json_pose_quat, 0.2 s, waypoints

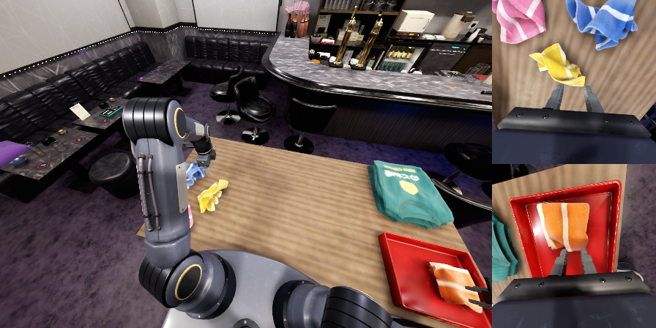R 252 -715 117, 23 -8 -97, -97 1 -23, 25. L 491 318 193, 0 0 -100, 98 19 0, 40. Base. Camera 47 17 820, 63 16 -76, 25 -97 0
{"right": {"position": [0.252, -0.715, 0.117], "rotation": [0.055, -0.695, 0.709, -0.111], "gripper": 0.025}, "left": {"position": [0.491, 0.318, 0.193], "rotation": [0.000, -0.637, -0.771, 0.002], "gripper": 0.040}, "base": [0.000, 0.000, 0.000]}

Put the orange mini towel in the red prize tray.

{"right": {"position": [0.258, -0.706, 0.112], "rotation": [0.000, -0.701, 0.707, -0.093], "gripper": 0.022}, "left": {"position": [0.491, 0.319, 0.193], "rotation": [0.000, -0.637, -0.771, 0.003]}}
